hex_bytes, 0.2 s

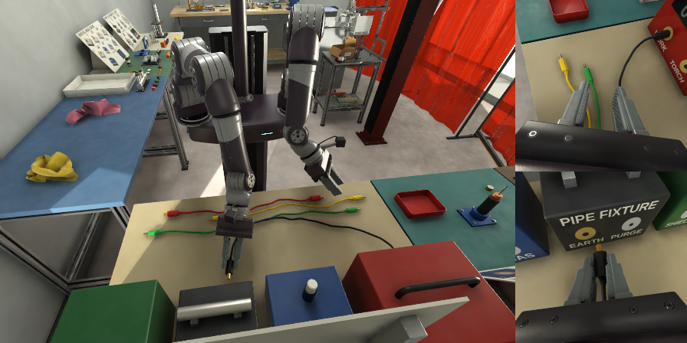R -74 613 303, -12 67 -73, -99 -17 1, 19. L 249 549 523, 64 73 -24, -34 0 -94, 36. Base. Camera 1538, 0 68 73, 100 0 0

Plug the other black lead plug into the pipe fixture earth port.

8147AC8638D781272DFF28008008008008008009E5800800800
